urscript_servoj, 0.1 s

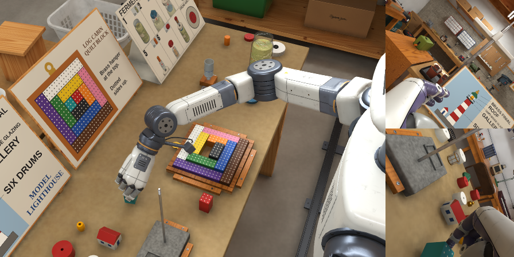R joints 69 25 -79 79 94 -46 -68, 620 19 56, 40 15 -90, -22 97 6, 14, tips 15 25 124, 15 64 125, 7 44 70, -10 40 62, -21 40 56. L joints -5 19 51 124 80 -63 49, 454 421 256, 65 -76 -6, -76 -65 -3, 96, tips 15 12 123, 21 -106 124, 4 -106 125, -13 -107 122, -28 -104 102. Torso joints 660. Base. Camera 197 569 1043, 27 -62 -74, -92 -39 0
servoj([1.2035, 0.4333, -1.3777, 1.3729, 1.6378, -0.8015, -1.1806]) # right
rq_move(218) # right
set_thumb([0.015, 0.025, 0.124]) # right
set_index([0.015, 0.064, 0.125]) # right
set_middle([0.007, 0.044, 0.070]) # right
set_ring([-0.010, 0.040, 0.062]) # right
set_little([-0.021, 0.040, 0.056]) # right
servoj([-0.0854, 0.3321, 0.8929, 2.1577, 1.3956, -1.1000, 0.8497]) # left
rq_move(0) # left
set_thumb([0.015, 0.012, 0.123]) # left
set_index([0.021, -0.106, 0.124]) # left
set_middle([0.004, -0.106, 0.125]) # left
set_ring([-0.013, -0.107, 0.122]) # left
set_little([-0.028, -0.104, 0.102]) # left
set_torso([0.660])
set_base([0.000, 0.000, 0.0000])

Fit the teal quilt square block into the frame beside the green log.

servoj([1.2594, 0.5197, -1.3723, 1.4962, 1.6359, -0.8313, -1.0890]) # right
rq_move(255) # right
set_thumb([0.016, 0.038, 0.121]) # right
set_index([0.017, 0.051, 0.121]) # right
set_middle([0.007, 0.044, 0.067]) # right
set_ring([-0.010, 0.040, 0.059]) # right
set_little([-0.020, 0.040, 0.055]) # right
servoj([-0.0857, 0.3323, 0.8934, 2.1609, 1.3947, -1.1004, 0.8523]) # left
